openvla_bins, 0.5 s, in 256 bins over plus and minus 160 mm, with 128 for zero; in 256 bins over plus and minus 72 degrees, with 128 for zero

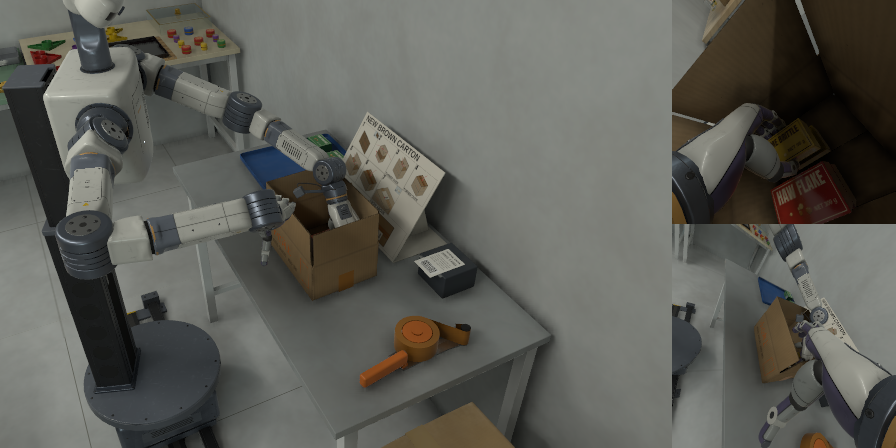R -151 33 1421, 0 69 72, 8 -72 69, 96, tips 15 -36 106, 21 130 107, 4 131 108, -13 130 104, -31 125 83. L 11 71 1717, -4 77 64, -48 -58 66, 44, tips 15 -16 124, 21 -75 125, 4 -75 125, -13 -74 122, -28 -73 109. Base. Camera 1154, 0 -80 -59

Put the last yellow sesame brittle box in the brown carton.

128 128 128 128 128 128 255 128 128 128 128 128 128 128 128 128 128 128 128 128 128 128 128 132 130 128 128 128 151 129 152 132 128 112 130 128 116 129 127 118 129 128 119 128 128 128 128
